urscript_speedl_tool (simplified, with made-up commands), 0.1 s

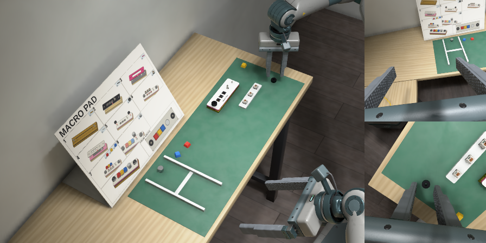R 267 1377 1373, 0 100 0, -100 0 4, 36. L 131 1102 667, -72 58 37, 50 7 86, 128. Base. Camera 1423, -3 76 64, 100 4 0

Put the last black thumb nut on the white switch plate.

right: speedl(in_tool([0.002, 0.000, 0.095, 0.00, 0.01, -0.09]), a=5)
right: rq_move(184)
left: speedl(in_tool([0.000, 0.000, 0.000, 0.00, 0.00, 0.00]), a=5)
left: rq_move(0)
set_base([0.000, 0.000, 0.00])
